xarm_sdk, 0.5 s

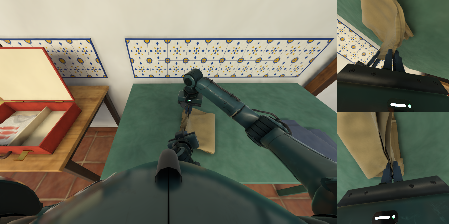R 524 -107 922, 4 -4 -100, 25 97 -3, 6. L 387 -75 916, 78 -19 -60, -11 90 -43, 5. Base. Head 0 48. Camera 108 0 1381, 67 0 -74, 0 -100 0
right.set_servo_cartesian([524.5, -107.3, 921.8, -178.4, 2.9, 165.7])
right.set_gripper_position(47)
left.set_servo_cartesian([386.6, -75.0, 915.8, -144.6, 42.7, -147.0])
left.set_gripper_position(38)
base.move(0.0, 0.0, 0.0)
head.move(0.1, 48.0)

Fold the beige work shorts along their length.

right.set_servo_cartesian([526.3, -94.1, 904.2, -169.5, 3.9, 166.2])
right.set_gripper_position(42)
left.set_servo_cartesian([387.7, -62.5, 898.0, -133.9, 33.4, -131.3])
left.set_gripper_position(0)
